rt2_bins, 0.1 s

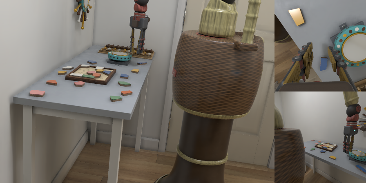R 332 -402 103, 1 0 -100, 75 -66 0, 39. Base. Camera 601 1467 457, -15 -94 -30, -99 13 10

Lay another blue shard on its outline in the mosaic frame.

0 118 115 127 128 128 122 180 128 128 128
